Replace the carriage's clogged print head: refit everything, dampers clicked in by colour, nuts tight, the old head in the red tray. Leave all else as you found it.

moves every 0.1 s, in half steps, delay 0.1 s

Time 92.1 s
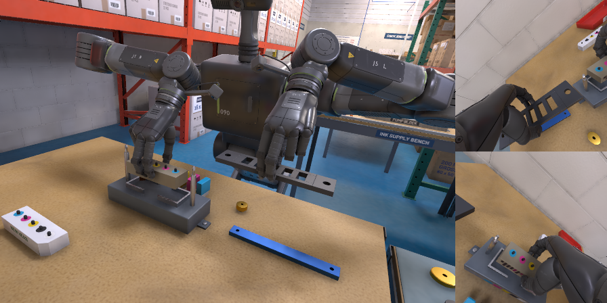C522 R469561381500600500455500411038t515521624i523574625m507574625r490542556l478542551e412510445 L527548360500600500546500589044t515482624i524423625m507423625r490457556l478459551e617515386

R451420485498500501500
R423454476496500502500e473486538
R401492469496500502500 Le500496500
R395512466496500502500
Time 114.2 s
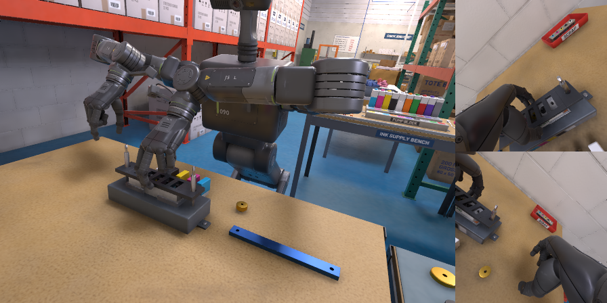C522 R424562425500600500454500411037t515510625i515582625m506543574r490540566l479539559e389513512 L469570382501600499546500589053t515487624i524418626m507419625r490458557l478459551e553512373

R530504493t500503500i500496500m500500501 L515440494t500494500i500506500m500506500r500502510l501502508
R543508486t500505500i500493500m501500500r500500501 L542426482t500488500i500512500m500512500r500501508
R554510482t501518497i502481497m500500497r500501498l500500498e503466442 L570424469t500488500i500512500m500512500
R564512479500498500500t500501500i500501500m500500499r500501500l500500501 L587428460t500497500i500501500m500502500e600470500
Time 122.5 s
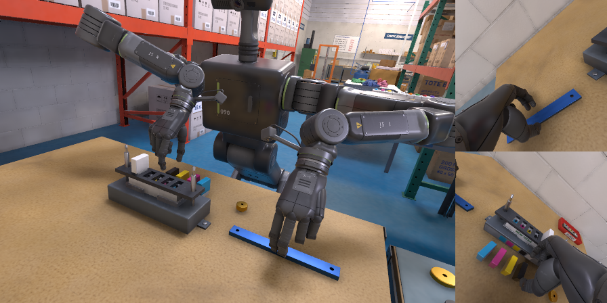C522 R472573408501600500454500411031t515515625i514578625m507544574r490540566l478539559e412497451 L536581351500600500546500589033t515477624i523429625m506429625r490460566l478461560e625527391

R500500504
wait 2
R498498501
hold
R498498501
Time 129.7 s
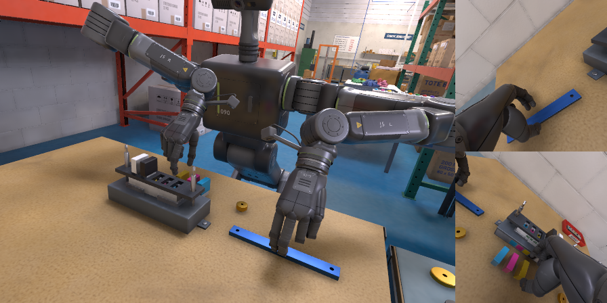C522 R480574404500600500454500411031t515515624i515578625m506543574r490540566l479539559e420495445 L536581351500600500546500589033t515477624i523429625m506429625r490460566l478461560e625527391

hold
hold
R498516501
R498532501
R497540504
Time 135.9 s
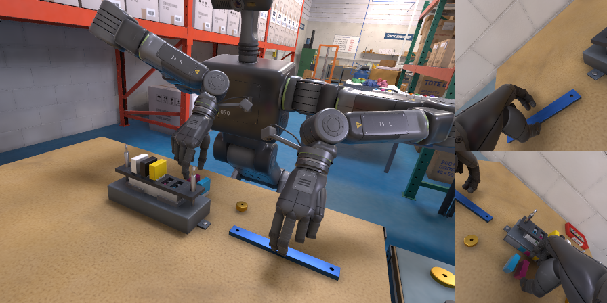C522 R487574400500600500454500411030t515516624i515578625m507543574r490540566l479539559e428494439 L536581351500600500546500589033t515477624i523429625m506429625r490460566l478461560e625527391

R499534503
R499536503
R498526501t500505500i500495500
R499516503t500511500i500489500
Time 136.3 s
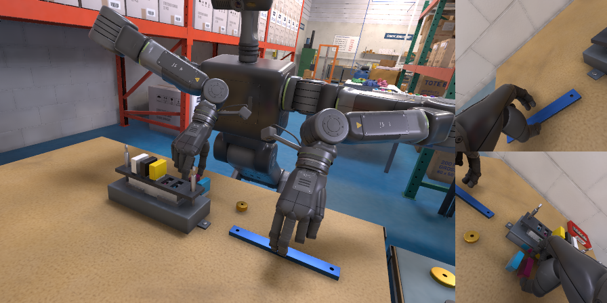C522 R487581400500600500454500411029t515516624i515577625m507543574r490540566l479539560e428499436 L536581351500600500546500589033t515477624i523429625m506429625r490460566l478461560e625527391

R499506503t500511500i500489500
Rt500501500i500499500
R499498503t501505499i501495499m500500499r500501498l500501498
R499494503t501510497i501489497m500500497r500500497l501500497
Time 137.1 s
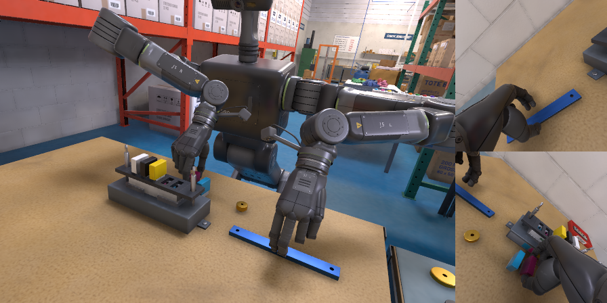C522 R487577400500600500454500411021t515522624i515572625m507543570r490540563l479540556e427495439 L536581351500600500546500589033t515477624i523429625m506429625r490460566l478461560e625527391

R481406478m500500497r500500497l500500498
R471430454
R459460433m500500497r500501497l500501498
R455484422
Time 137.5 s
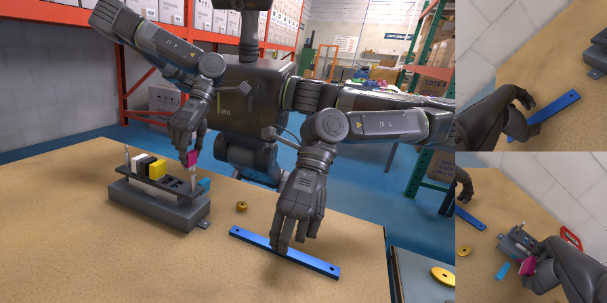C522 R483561394500600500454500411021t515522624i516572625m507543567r490540559l479540553e423490445 L536581351500600500546500589033t515477624i523429625m506429625r490460566l478461560e625527391

R457496425e491518496
R465500439m500501498r499501498l500501498e497512495
R477498462
R491498484
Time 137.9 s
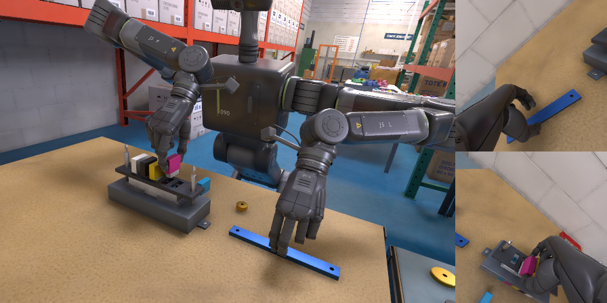C522 R476560380500600501454500411021t515522624i516572625m507544564r490541557l478541551e422493444 L536581351500600500546500589033t515477624i523429625m506429625r490460566l478461560e625527391

Rm500501499r500502499
hold
hold
R497502504499502498500
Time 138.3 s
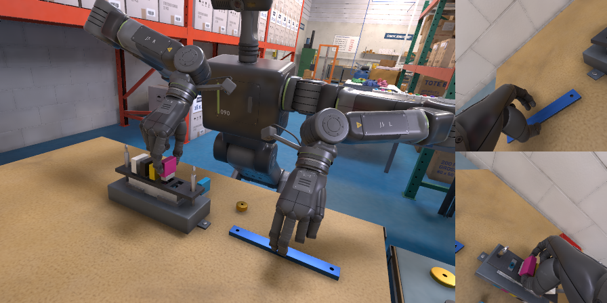C522 R476560379500600500454500411022t515522624i516572625m507545563r490543556l478542551e422493444 L536581351500600500546500589033t515477624i523429625m506429625r490460566l478461560e625527392

R497506504497504499500
hold
R499502503
hold
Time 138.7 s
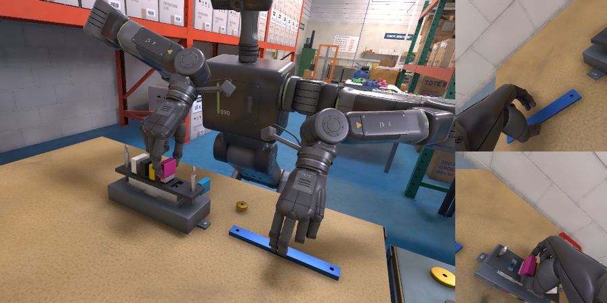C522 R475562379500600499453499412022t515522624i516572625m507545563r490543556l478542551e422493444 L536581351500600500546500589033t515477624i523429625m506429625r490460566l478461560e625527391

hold
hold
R499504503
R499510503
R499514503
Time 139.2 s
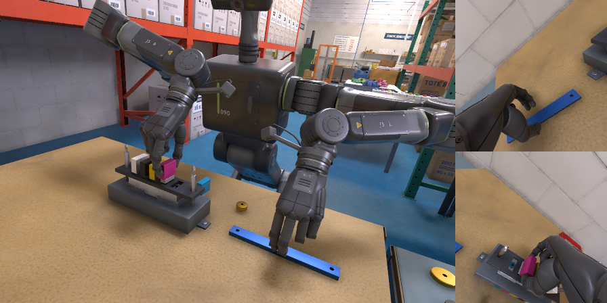C522 R475563379500600499453499412022t515522624i516572625m507545563r490543556l478542551e422494443 L536581351500600500546500589033t515477624i523429625m506429625r490460566l478461560e625527391

R499512503
R499508503
R499502503
R499502503502500499500
hold
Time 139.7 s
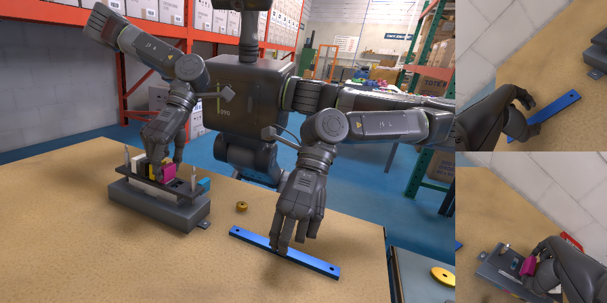C522 R475564379500600499453499412021t515522624i516572625m507545563r490543556l478542551e422495443 L536581351500600500546500589033t515477624i523429625m506429625r490460566l478461560e625527391

hold
R499500503t501507499i501493499
Rt501500500i500500501
R499498503t500499500i500501500
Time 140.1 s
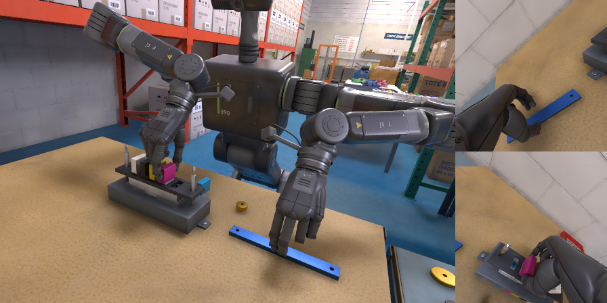C522 R475564379500600500453500412022t515521624i516572625m507545563r490543556l478542551e422495443 L536581351500600500546500589033t515477624i523429625m506429625r490460566l478461560e625527391

R499494503t500498500i500501500
R499472503t500498500i500502499
R504450507t500497500i500502500
R523444526500502500500t500497500i500503500e515466510
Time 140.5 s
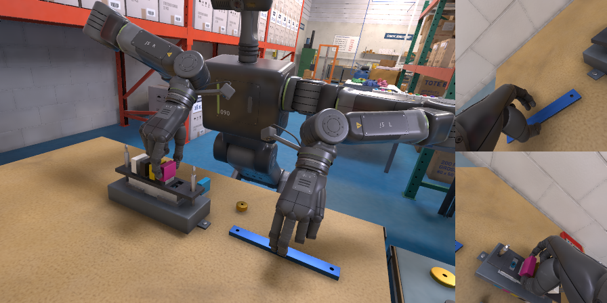C522 R476560379500600500453500412026t515519624i516575625m507545563r490543556l478542551e422493444 L536581351500600500546500589033t515477624i523429625m506429625r490460566l478461560e625527391

R548458547500504500500t500497500i500503500m500499505r500499502l500499501e527460504
R566490564500506500500m500498507r500498506l500498505
R573522567500508500500m500498507r500498504l500498504
R562562560m500500506r500499507l501499506
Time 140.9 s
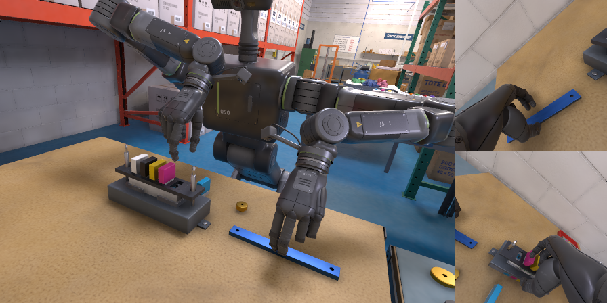C522 R488559391500600499449500414029t515516624i515577625m507543570r490541560l478540555e429488443 L536581351500600500546500589033t515477624i523429625m506429625r490460566l478461560e625527392

R546584543501504502500m500500505r500499505e548526454
R530580529500504500500r500499505l501500504e540528460
R519560522r500500502
R509530513i499501500r500500501
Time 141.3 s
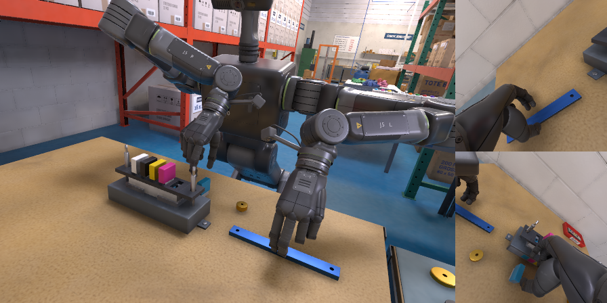C522 R494572396500600500447500415029t515516624i515578625m507543574r490540566l479539559e436492435 L536581351500600500546500589033t515477624i523429625m506429625r490460566l478461560e625527391

hold
hold
hold
R499514503
R499530503
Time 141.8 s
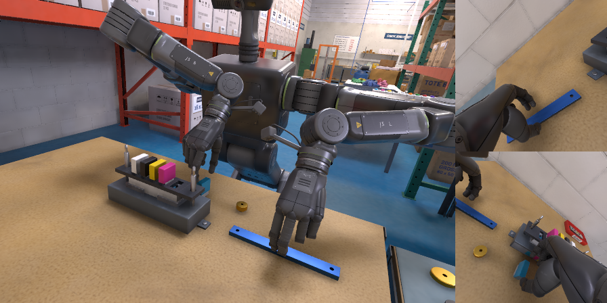C522 R494574397500600500447500415030t515516624i515578625m507543574r490540566l479539559e437494434 L536581351500600500546500589033t515477624i523429625m506429625r490460566l478461560e625527391

R499538503500498500500
R499532503t500502500i500497500
R499522503t500508500i500492500
R499512503t500511500i500488500
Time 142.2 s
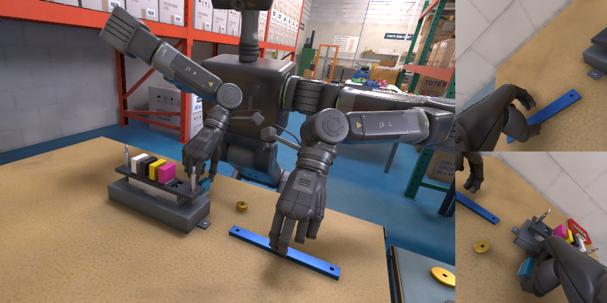C522 R494581397500600500448500415023t515520624i515574625m507543574r490540566l479539559e438498432 L536581351500600500546500589033t515477624i523429625m506429625r490460566l478461560e625527391

Rt500501500i500498500
Rt500503499i501496499m500500499r500500499
R499496503t501509498i502491498m500500497r500500497l500500497
R499488503t501513498i502487498
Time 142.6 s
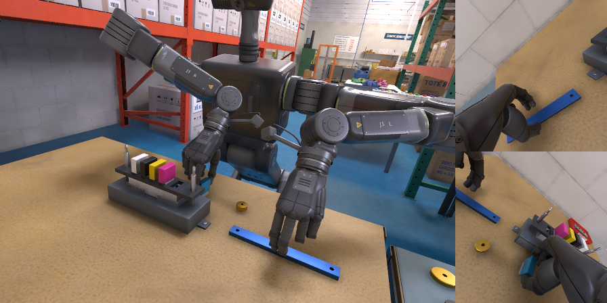C522 R494581397500600500448500415021t515521624i515572625m507543572r490540564l479539558e438498432 L536581351500600500546500589033t515477624i523429625m506429625r490460566l478461560e625527391

R499468503m500500497r500500497l501500497
R496446502500498500500t501514497i501487497m500500497r500500497l501501498e493468520
R491418500500494500500t501515497i501486497m500500497l501501498e481452536
R482402492500490500500m500500497r500500497l500500498e470450546
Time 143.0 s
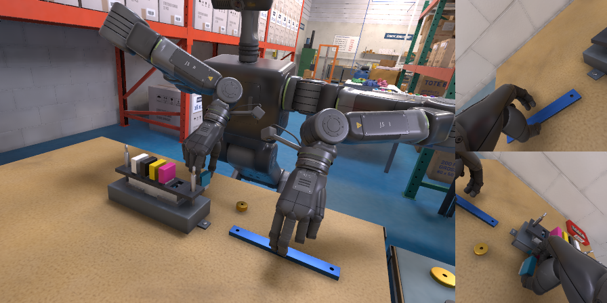C522 R494573397500600500449500414021t515522624i515571625m507543569r490540561l479540555e436493435 L536581351500600500546500589033t515477624i523429625m506429625r490460566l478461560e625527391

R470414471500490500500m500500497l500500498
R460444447500492500500m500500497r500501497l500500498
R454474427
R455492420500498500500m500501497r500501498l500501498
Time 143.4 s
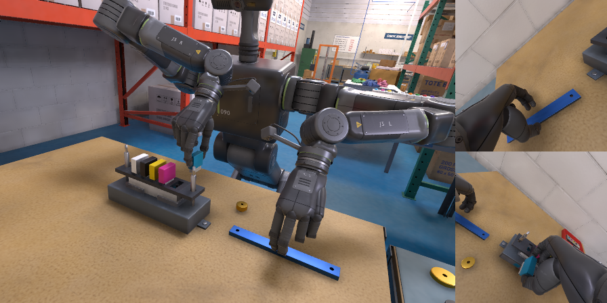C522 R486560385500600500454500411021t515522624i514571625m507543565r490541558l479540553e429490441 L536581351500600500546500589033t515477624i523429625m506429625r490460566l478461560e625527391

R461500432e493516495
R472500449t501514497r499501498
R483498473
hold
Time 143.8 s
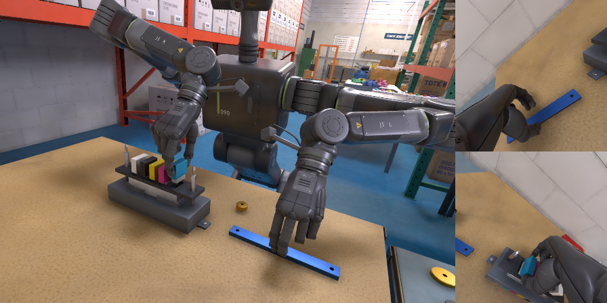C522 R481560376500600500454500411021t515522624i514571625m507544563r490542556l478541551e427493440 L536581351500600500546500589033t515477624i523429625m506429625r490460566l478461560e625527392

hold
hold
R499500503498498496500
R499504503495498496500
R499504503
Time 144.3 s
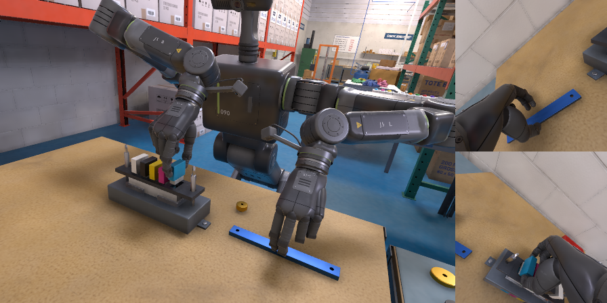C522 R481561376501600499455500411021t515522624i514571625m507544563r490542556l478541551e426493441 L536581351500600500546500589033t515477624i523429625m506429625r490460566l478461560e625527391

R500502504
hold
hold
hold
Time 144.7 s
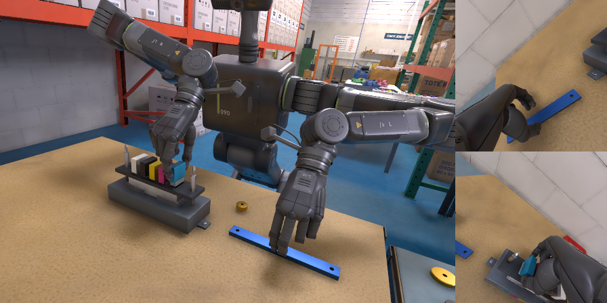C522 R481562376502600498455499411021t515522624i514571625m507544563r490542556l478541551e426494441 L536581351500600500546500589033t515477624i523429625m506429625r490460566l478461560e625527391

R499504503
R499510503
R499514503
R499512503
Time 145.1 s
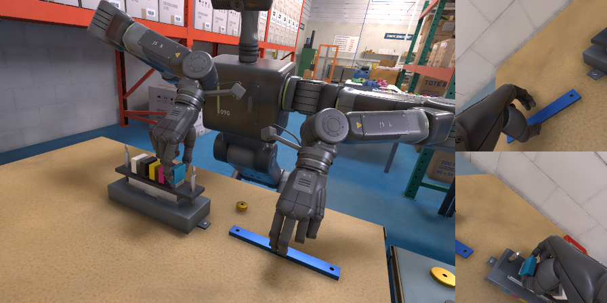C522 R481563376502600498455499411021t515522624i514571625m507544563r490542556l478541551e426495440 L536581351500600500546500589033t515477624i523429625m506429625r490460566l478461560e625527391

R499508503
hold
hold
Rt500507499i501493499
R499498503t500499500i500499500
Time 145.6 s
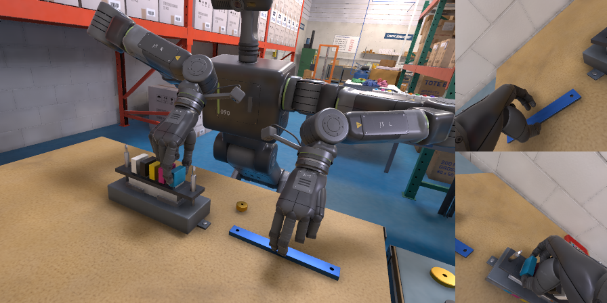C522 R481564376502600498455499411022t515521624i514572625m507544563r490542556l478541551e426495440 L536581351500600500546500589033t515477624i523429625m506429625r490460566l478461560e625527391

Ri500501500
R499494503t500498500i500501500
R499484503t500498500i500502500
R499468503t500497500i500502500
R499450503t500496500i500505500m500499504r500499504l500500502
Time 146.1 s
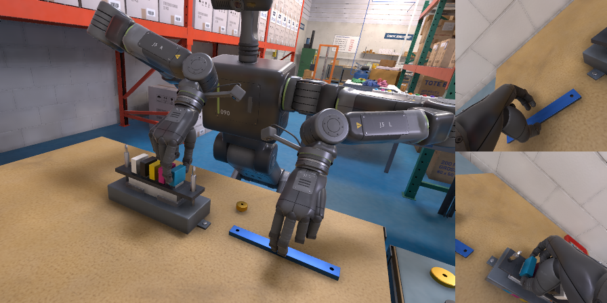C522 R481562376502600498455499411026t515518624i514574625m507544563r490542556l478541551e426494440 L536581351500600500546500589033t515477624i523429625m506429625r490460566l478461560e625527391

R499440503m500500506l500499503e504470516
R498446501i501503500m500500506r500499507l501497504
R499462503m499500506l501498505
R499480503m499500505r500500504l500500503
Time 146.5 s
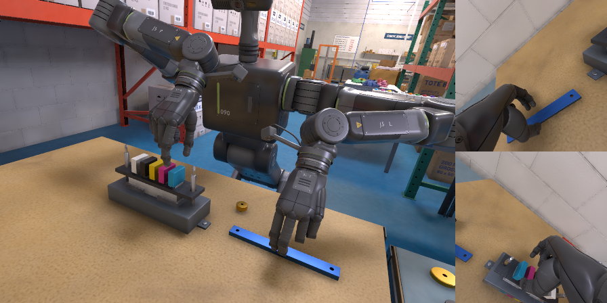C522 R481552376502600498455499411031t515515624i515579625m506543571r490540563l479539557e426489443 L536581351500600500546500589033t515477624i523429625m506429625r490460566l478461560e625527392

R499490503l500501503
Rm500500502r500500502l500500502
hold
hold
Rt505502501i500504500m500500501
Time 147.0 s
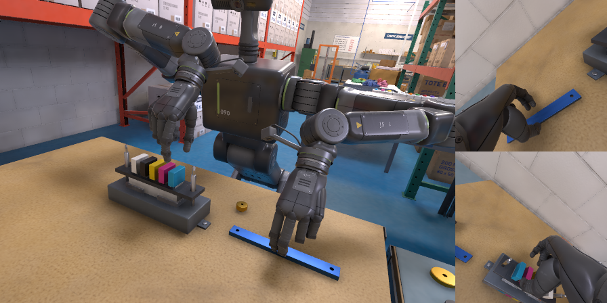C522 R481551376502600498455499411031t515515624i515579625m506543574r490540566l478539559e426489443 L536581351500600500546500589033t515477624i523429625m506429625r490460566l478461560e625527391

Rt529516499i501519498m500499515r500499507l501500502
Rt549538487i505539491m498528545r499507532l500499514
Rt549558469i507550481m497581544r495547553l492521540
Rt522567456i509543476m499602515r493592534l481564537
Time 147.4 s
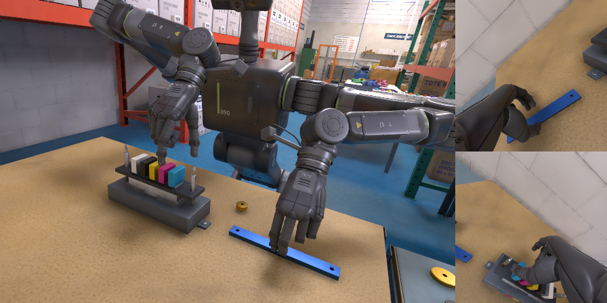C522 R481551376502600498455499411030t563548614i519616618m504570620r489548600l479539577e426489443 L536581351500600500546500589033t515477624i523429625m506429625r490460566l478461560e625527391

Rt494555460i507525481m501578487r494592503l480578514
Rt484532478i505511490m501534482l488562487
Rt491510493i501500500m500508494l498523488
Rt497494506i494477518m499479513r500495503l500507494
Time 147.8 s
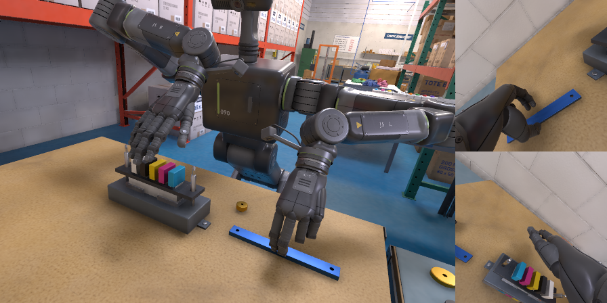C522 R481551376502600498455499411028t560602575i526642599m504648608r483639604l460618590e426489443 L536581351500600500546500589033t515477624i523429625m506429625r490460566l478461560e625527391

Rt493479513i491445529m499431515r502451517l502482511
Rt482465512i492421522m501403482r506411495l510440509
Rt470456501i497431508m503423454r507416462l516423482
Rt471462492i500460498m502465454r504452447l514442462
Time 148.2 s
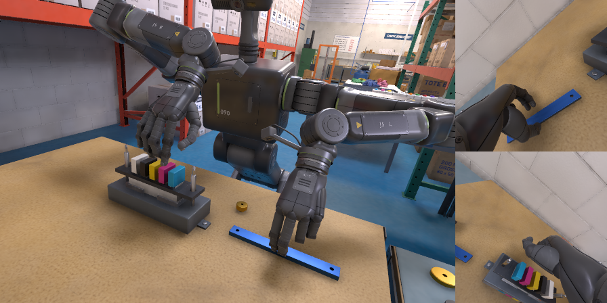C522 R481551376502600498455499411000t536562587i517558627m505546588r489545589l471547589e426489443 L536581351500600500546500589033t515477624i523429625m506429625r490460566l478461560e625527391

Rt482477493i501487498l509479464
Rt490489496i500498499m500499493l504497484
Ri500498499r500500496l501500494
R499508503502500499500t497498499i500496499l500500496
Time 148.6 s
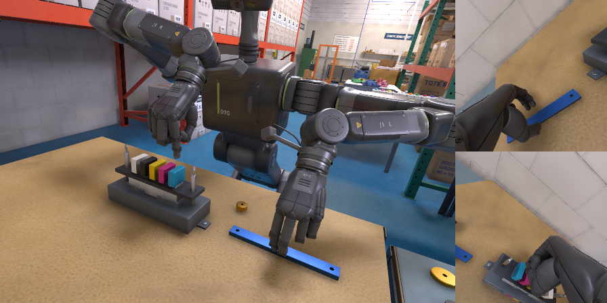C522 R481551376502600498455499411000t522545581i517550625m506544575r490540567l478538563e426489443 L536581351500600500546500589033t515477624i523429625m506429625r490460566l478461560e625527391

R497524504504500503500i500499500
R496538505
R497542504502502504500i500499500
R496536502i500499500
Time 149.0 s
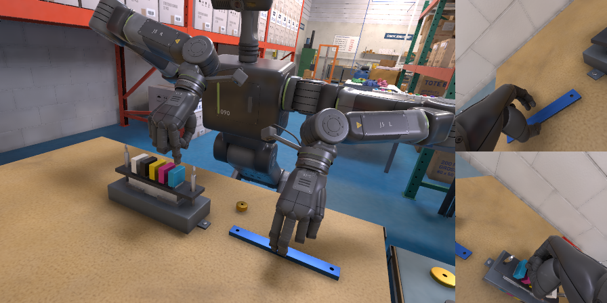C522 R481558376500600500455500411000t521544580i517548625m506544575r490541566l477539560e427492441 L536581351500600500546500589033t515477624i523429625m506429625r490460566l478461560e625527391

R496530502
R496530505i499503501
R496530505i499503501
Ri499504501
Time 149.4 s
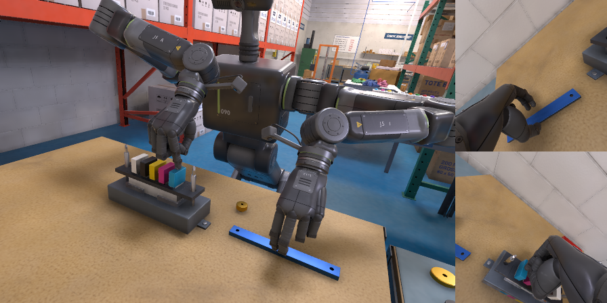C522 R481559375500600498454498411000t521544580i518543623m506543575r490541566l477539560e426493441 L536581352500600500546500589033t515477624i523429625m506429625r490460566l478461560e625527391

Ri499506502
Ri498509503
R501524511i498510504e504502495
R504508512i498511504e506494499
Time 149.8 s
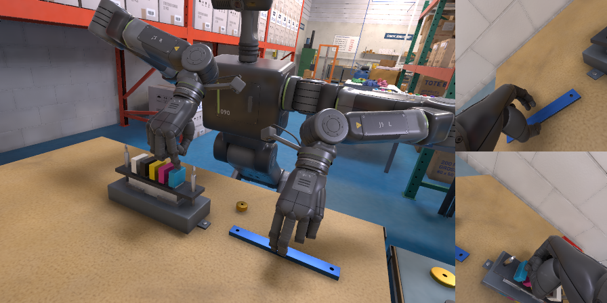C522 R480559375500600498454499411000t521544580i518543623m506543575r490541566l477539560e426493441 L536581352500600500546500589033t515477624i523429625m506429625r490460566l478461560e625527391

R500492513e503488505
R481484519i498509503
R461482525i499507502
R464498522i500499500
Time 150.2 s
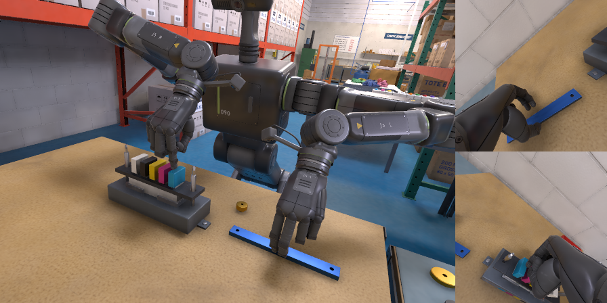C522 R477557378500600500454500411000t521544580i516553626m506543575r490541566l477539560e424491444 L536582351500600500546500589033t515477624i523429625m506429625r490460566l478461560e625527391

R482518512i501495499
R493532504
R496532502i500497499
R497532504
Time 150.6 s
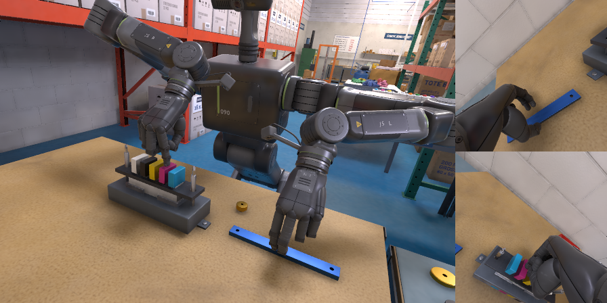C522 R475558378500600498454498411000t521544580i518545624m506543575r490541566l477539560e422492445 L536581352500600500546500589033t515477624i523429625m506429625r490460566l478461560e625527392

Ri500502501
hold
hold
Ri499504501
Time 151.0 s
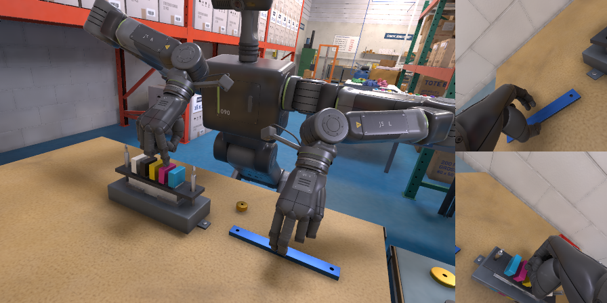C522 R474559378500600498454498411000t521544580i518544623m506543575r490541566l477539560e421493445 L536581352500600500546500589033t515477624i523429625m506429625r490460566l478461560e625527391

R504520512i499505502
R507502512
R495490516i499503501e497488511
R472482524i499502501e481484528
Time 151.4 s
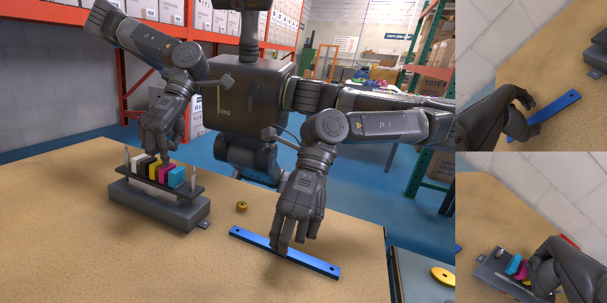C522 R474558380500600500454500411000t521544580i517549625m506543575r490541566l477539560e421492445 L536582351500600500546500589033t515477624i523429625m506429625r490460566l478461560e625527391

R463488524
R474508519i500499500
R488528507
R495532498
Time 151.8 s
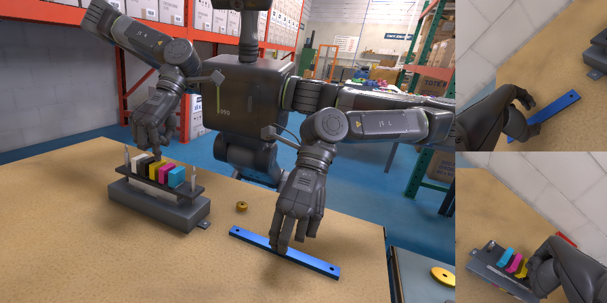C522 R469558382500600499454499411000t521544580i518545624m506543575r490541566l477539560e417492449 L536581352500600500546500589033t515477624i523429625m506429625r490460566l478461560e625527392

R496532502
Ri499504501
Ri499507503
R498528508i498509503
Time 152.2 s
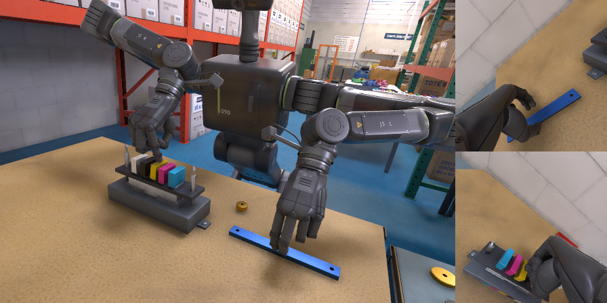C522 R469559381500600498454498411000t521544580i518541622m506543575r490541566l477539560e417493449 L536581352500600500546500589033t515477624i523429625m506429625r490460566l478461560e625527391

Ri498510504
Ri498511504
R498532508i498512504
R498536508i498512504
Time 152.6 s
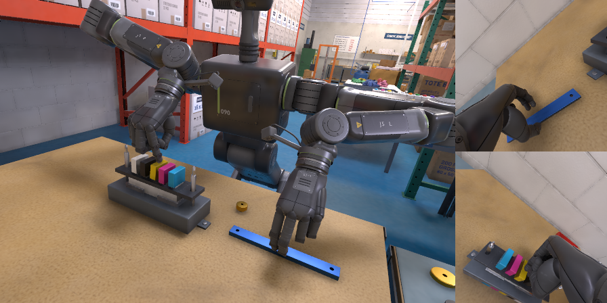C522 R469559381500600498454499411000t521544580i518542623m506543575r490541566l477539560e416493449 L536581352500600500546500589033t515477624i523429625m506429625r490460566l478461560e625527391

R497536506i498513504
Ri498513504
Ri498513504
Ri498514504
Ri498513504
R499528507i497515504
R502512508i497517505
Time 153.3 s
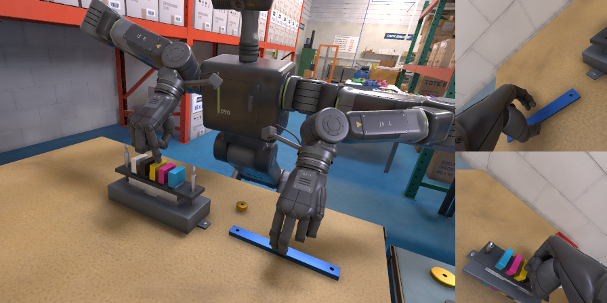C522 R469559381500600498454498411000t521544580i518543623m506543575r490541566l477539560e416493449 L536581352500600500546500589033t515477624i523429625m506429625r490460566l478461560e625527391

R497496511i497514504
R485482515i498514504
R473482517i498512503e486486525
R469496519i500499500
